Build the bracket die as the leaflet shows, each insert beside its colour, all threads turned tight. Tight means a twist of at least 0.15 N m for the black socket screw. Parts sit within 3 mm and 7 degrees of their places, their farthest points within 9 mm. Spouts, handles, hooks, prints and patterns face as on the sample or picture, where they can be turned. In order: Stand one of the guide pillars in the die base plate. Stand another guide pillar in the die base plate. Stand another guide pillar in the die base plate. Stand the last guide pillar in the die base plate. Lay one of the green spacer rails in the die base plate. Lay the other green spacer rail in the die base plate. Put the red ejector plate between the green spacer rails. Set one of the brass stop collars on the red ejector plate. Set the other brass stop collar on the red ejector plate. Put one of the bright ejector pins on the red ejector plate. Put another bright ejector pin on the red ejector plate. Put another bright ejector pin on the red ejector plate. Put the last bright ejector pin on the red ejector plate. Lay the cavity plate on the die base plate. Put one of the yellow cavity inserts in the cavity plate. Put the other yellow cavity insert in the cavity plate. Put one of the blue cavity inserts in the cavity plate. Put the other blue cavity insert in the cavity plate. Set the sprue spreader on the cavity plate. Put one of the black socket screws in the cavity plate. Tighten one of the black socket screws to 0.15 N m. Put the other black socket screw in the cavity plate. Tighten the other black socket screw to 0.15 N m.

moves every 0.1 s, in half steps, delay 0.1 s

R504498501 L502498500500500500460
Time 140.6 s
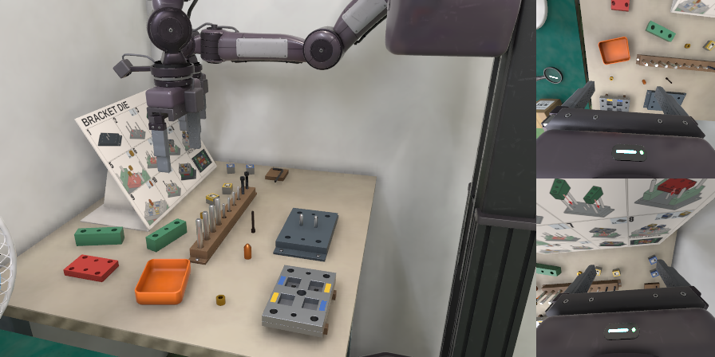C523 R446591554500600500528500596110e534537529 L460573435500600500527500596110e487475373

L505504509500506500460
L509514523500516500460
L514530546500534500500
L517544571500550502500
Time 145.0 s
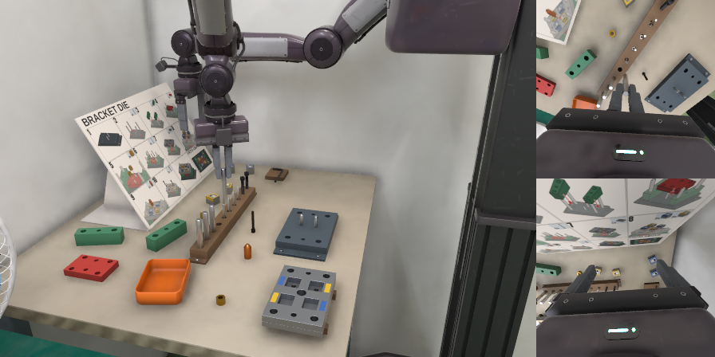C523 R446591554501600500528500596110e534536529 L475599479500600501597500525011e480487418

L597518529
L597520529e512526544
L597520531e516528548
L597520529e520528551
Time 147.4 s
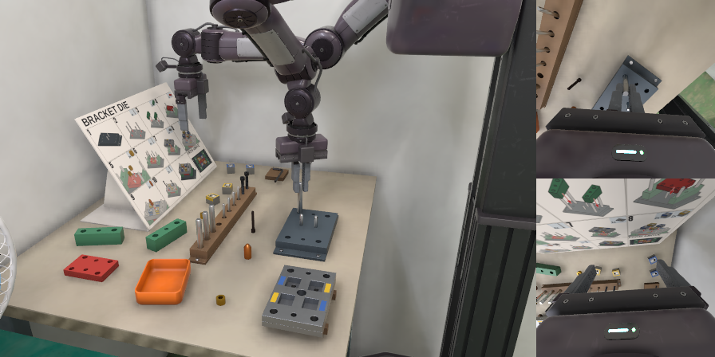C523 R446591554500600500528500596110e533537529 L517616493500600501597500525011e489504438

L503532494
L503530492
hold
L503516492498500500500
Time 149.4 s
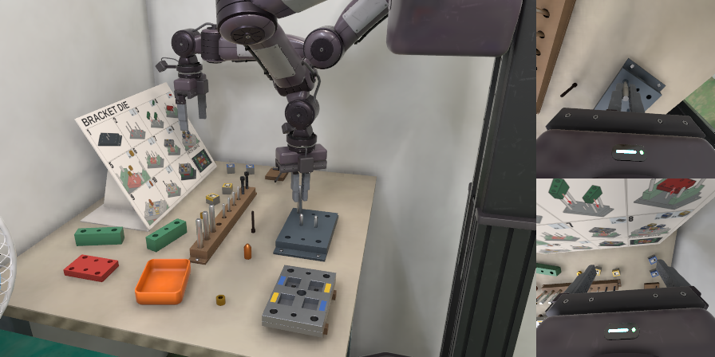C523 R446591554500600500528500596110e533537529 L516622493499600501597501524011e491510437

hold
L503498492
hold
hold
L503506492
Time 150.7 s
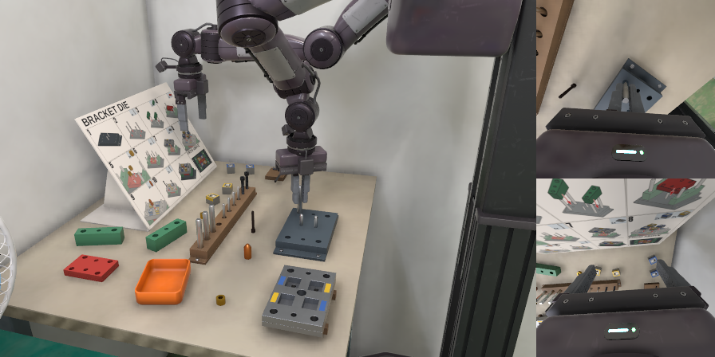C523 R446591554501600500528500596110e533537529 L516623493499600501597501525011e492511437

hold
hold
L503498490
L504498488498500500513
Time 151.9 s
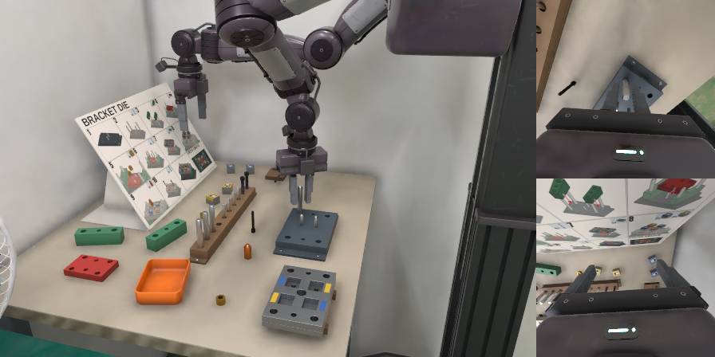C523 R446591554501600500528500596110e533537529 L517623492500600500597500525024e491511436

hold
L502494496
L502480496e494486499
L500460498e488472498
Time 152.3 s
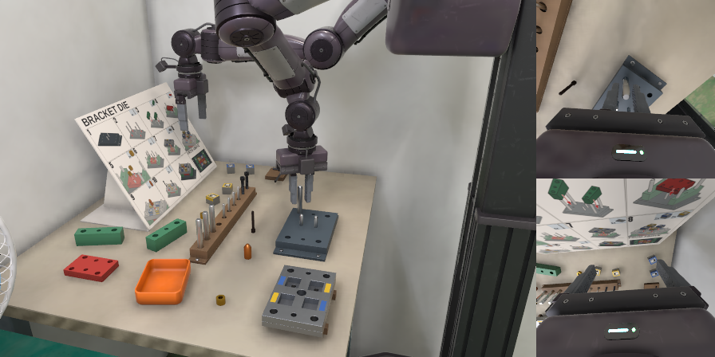C523 R446591554500600500528500596110e533537529 L517622492500600500597500525024e491511436

L498432498e481458491
L495410495500500500504e476450483
L477416487e475448475
L455436476
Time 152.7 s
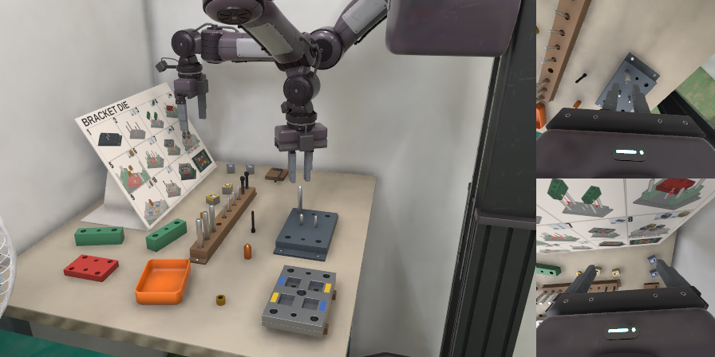C523 R446591554501600500528500596110e533537529 L515606492500600500597500524024e487502434

L430466465
L411492456
L401504453
L401504453
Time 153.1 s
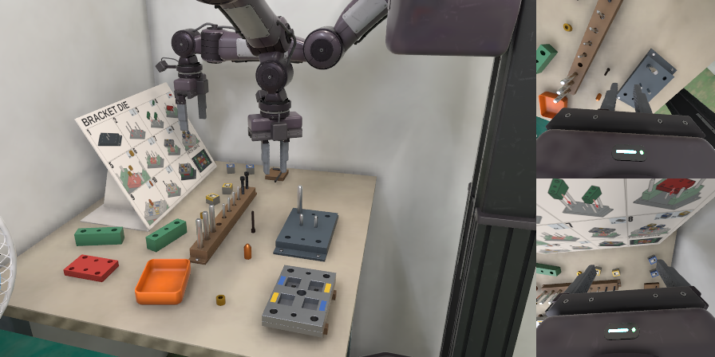C523 R446591554501600500528500596110e533537529 L499600484500600500597500525028e482495424

L403502453e490480452
L405504455e493482463
L411510458e497490475
L420514463e498504482
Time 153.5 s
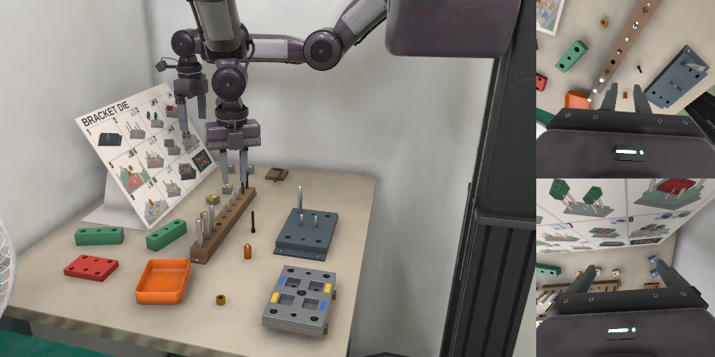C523 R446591554500600500528500596110e534537529 L477601474500600500597500524028e480491413

Re494492503 L447522475e501512494
L476528485
L493516495
hold
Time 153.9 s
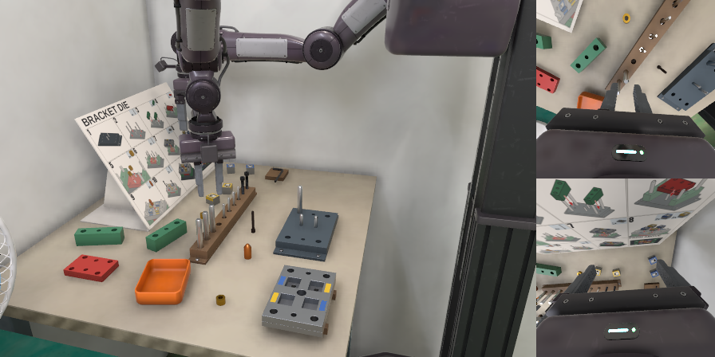C523 R446591554501600500528500596110e534537529 L466606469500600500597500524028e480492410

hold
hold
L502510500
L504524501
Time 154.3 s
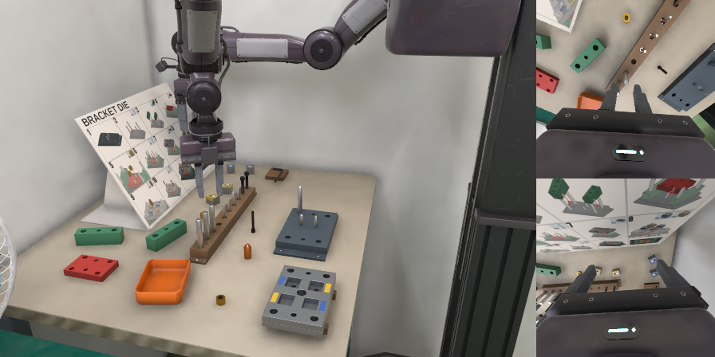C523 R446591554501600500528500596110e534537529 L467607469500600500597500525028e480493410

L504534501
L502538500
L504534501
L504526499500502500472
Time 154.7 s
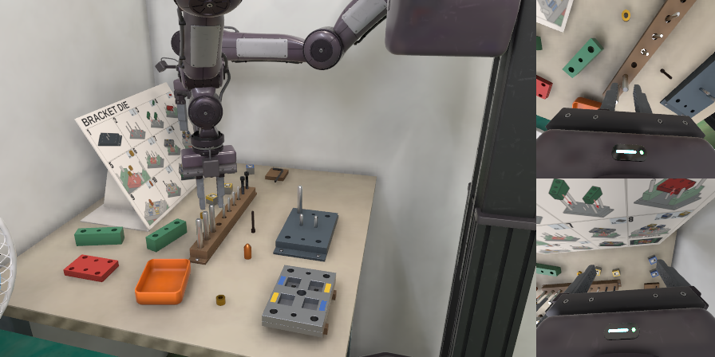C523 R446591554501600500528500596110e534537529 L467615469500600500597500524028e481498412

L502516498
L502508498
hold
hold
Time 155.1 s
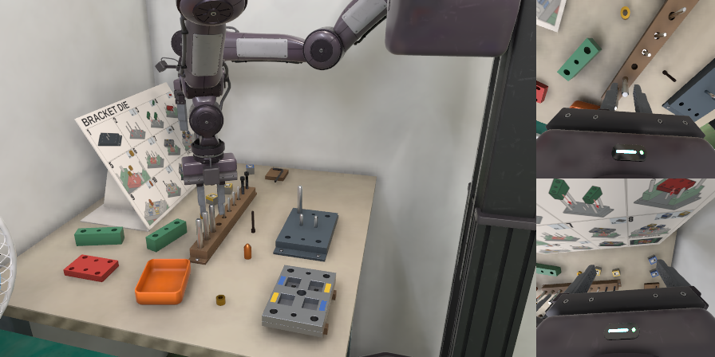C523 R446591554500600500528500596110e534537529 L467618469500600500597500524025e481501414

hold
hold
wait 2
L502482500
L502460500
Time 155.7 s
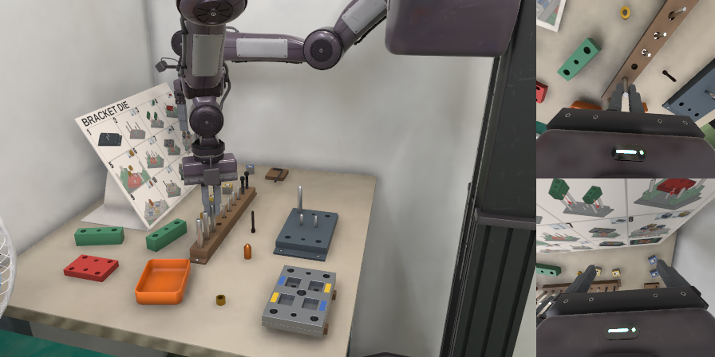C523 R446591554501600500528500596110e534537529 L467618469500600500597500524011e481501414

L508434499e492458487
L518418502e492450485
L541432509e495464491
L566460517e499484506
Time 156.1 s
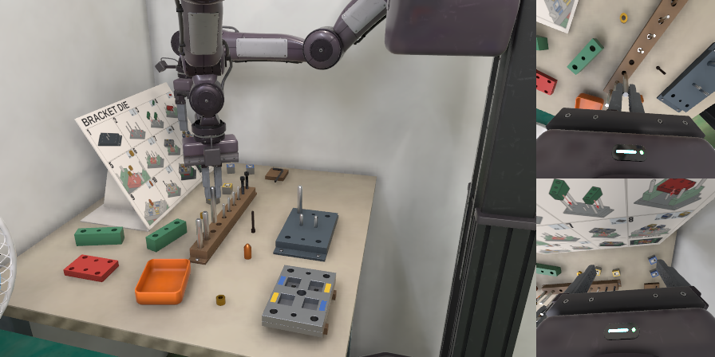C523 R446591554501600500528500596110e534536529 L469605470500600500597500524011e480492410

Re492496501 L588488521e502504518
L599504527e504518531
L604514525500498500500e507526539
L601512527
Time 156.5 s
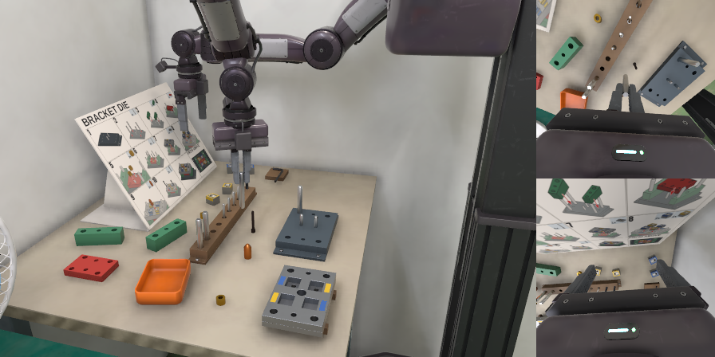C523 R446591554501600500528500596110e534537529 L486601475500600500597500524011e480492413

L604514525
L603512527
L601512527
L602514525e525530560
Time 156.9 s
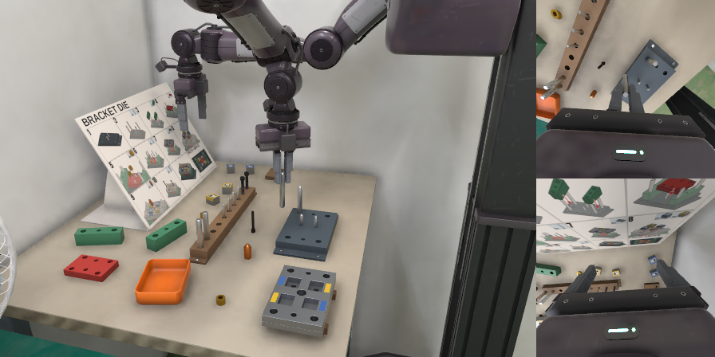C523 R446591554501600500528500596110e534537529 L508604481500600500597500525011e482499423

L598518525e530530562
L586522521
L559528514
L529528506
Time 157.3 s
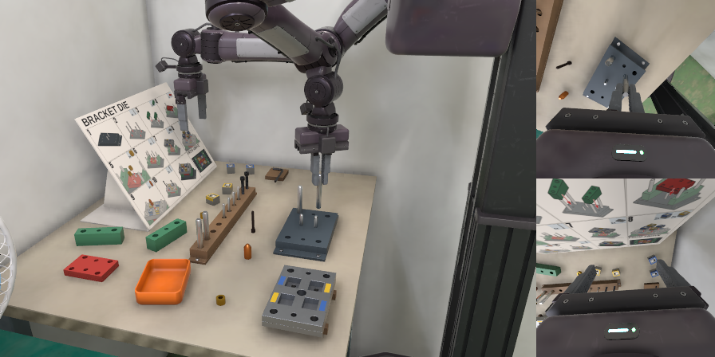C523 R446591554500600500528500596110e533537529 L529609487500600500597501525011e489506436

L510516499
hold
L500500498
hold
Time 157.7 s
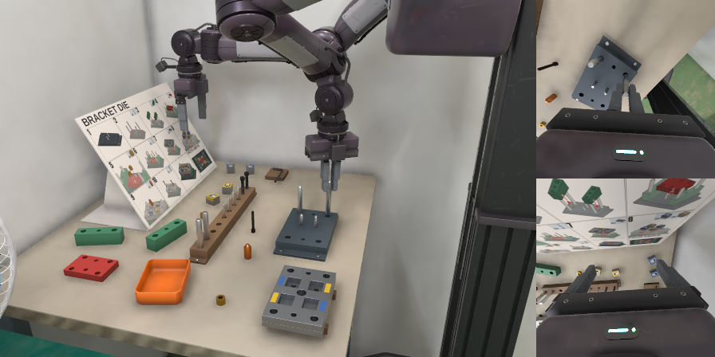C523 R446591554501600500528500596110e533537529 L533613488500600500597500525011e491509438

hold
L500500498
L500502500
L500504498
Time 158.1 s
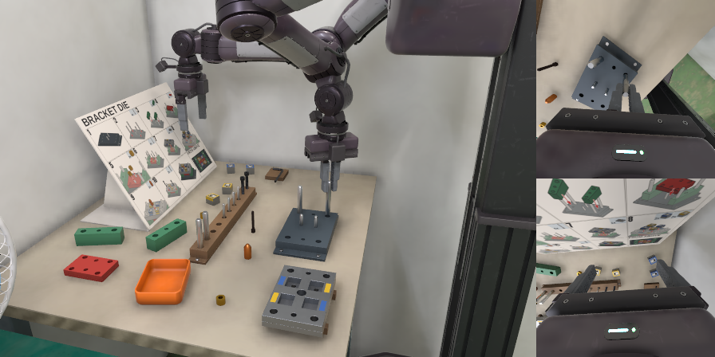C523 R446591554500600500528500596110e533537529 L533613488500600500597500525011e491509438

hold
L500502498
L500504498
L502506498
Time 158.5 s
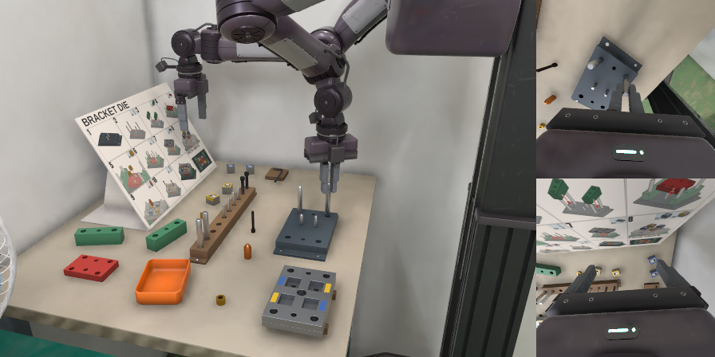C523 R446591554501600500528500596110e533537529 L533614488500600500597500525011e492510438

L502508498
L501514496
L500524498
L500530498
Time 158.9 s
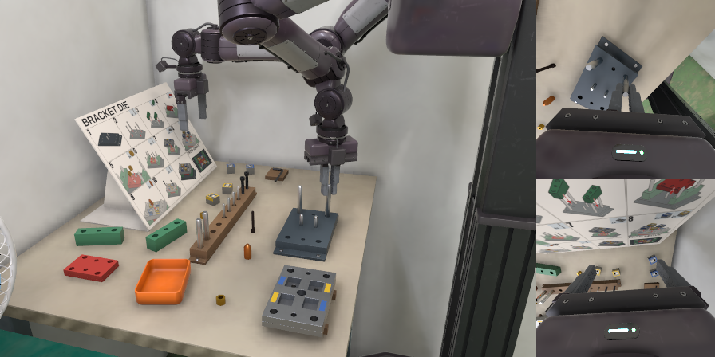C523 R446591554500600500528500596110e533537529 L533616488500600500597500524011e492511438

L501534496
L501534494
L501532494
hold
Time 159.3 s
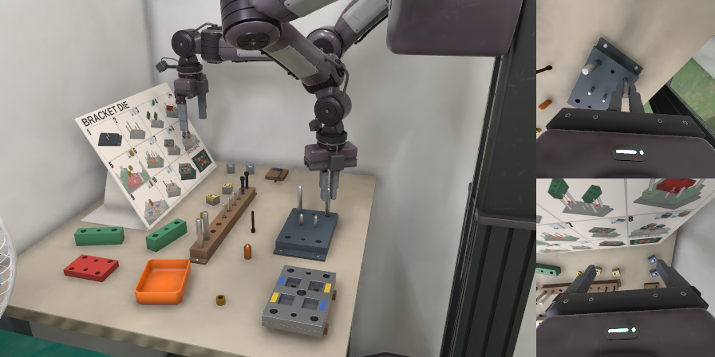C523 R446591554500600500528500596110e533537529 L533619489499600500597500524011e493513439

L501518494
L501506494
L501498494e498494500
L501496494e498492502
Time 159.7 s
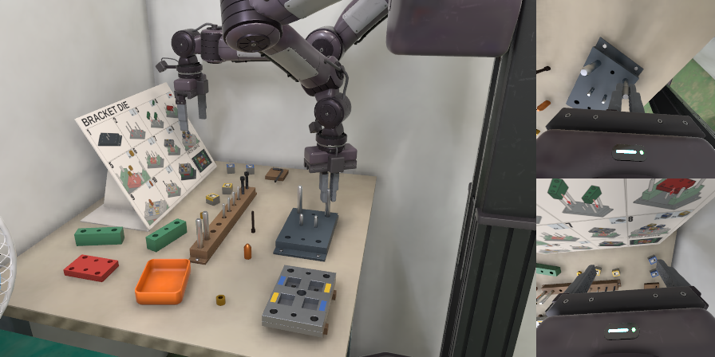C523 R446591554500600500528500596110e533537529 L533620489500600501597500524011e493513438

hold
hold
hold
L501498490
L502498488498500500513
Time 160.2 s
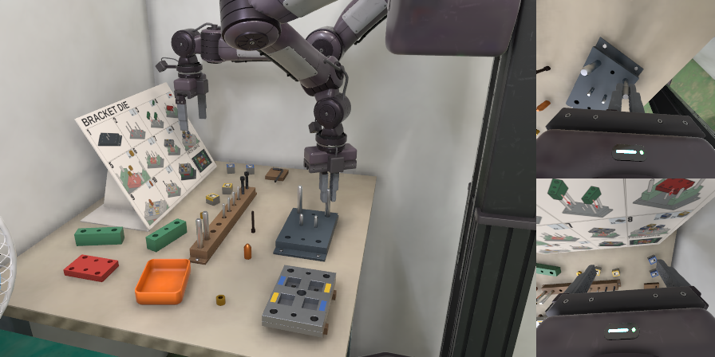C523 R446591554500600500528500596110e533537529 L533620489500600501597500525011e493513439

L502498488498500500500
hold
hold
hold
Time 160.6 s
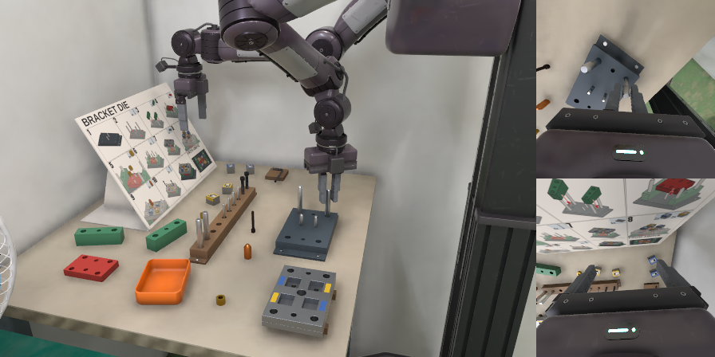C523 R446591554500600500528500596110e533537529 L533620488500600500597500525024e493513438

hold
hold
hold
hold
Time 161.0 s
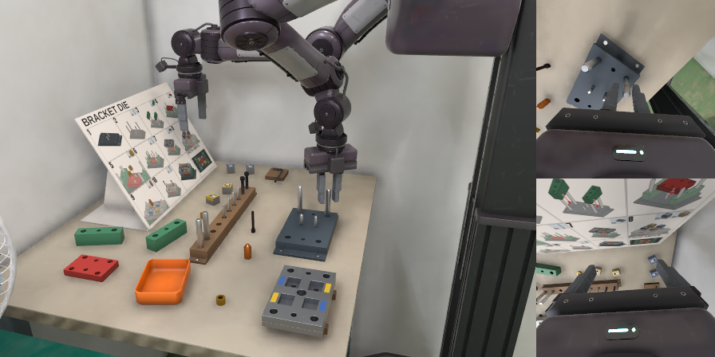C523 R446591554500600500528500596110e533537529 L533620487500600500597500525024e493513438

L500498498
L500494498
L500482498
L502466498
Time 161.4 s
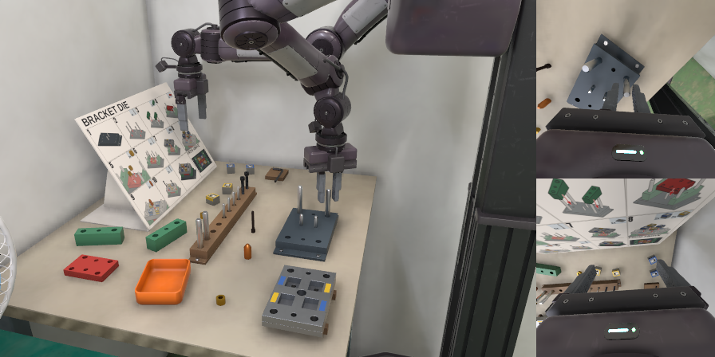C523 R446591554500600500528500596110e533537529 L533619487500600500597500525024e493512438

L501440496
L495420495500500500504e479456491
L475424489e473450478
L454440480e471454462
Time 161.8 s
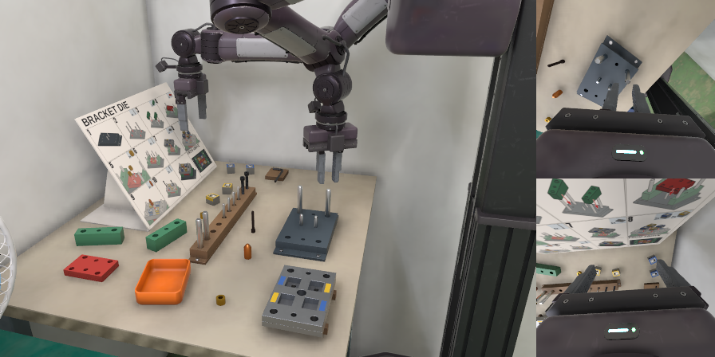C523 R446591554500600500528500596110e533537529 L531605487500600500597500525024e489506437

L433466471e469464444
L416490465e472472436
L408502462e476478432
L408504464e482480437
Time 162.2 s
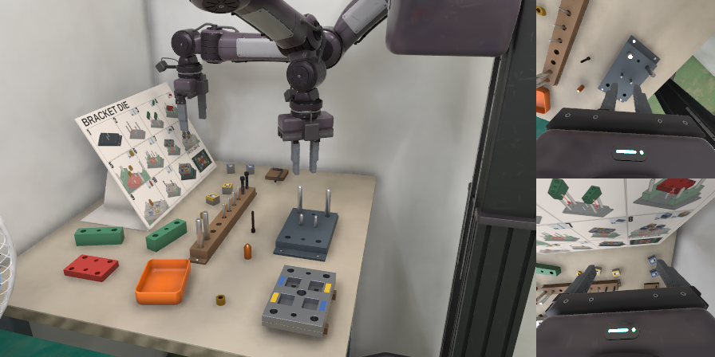C523 R446591554500600500528500596110e533537529 L515599481500600500597500525028e483498426

L410504462e487480444
L408504462
L408504464
L408504464
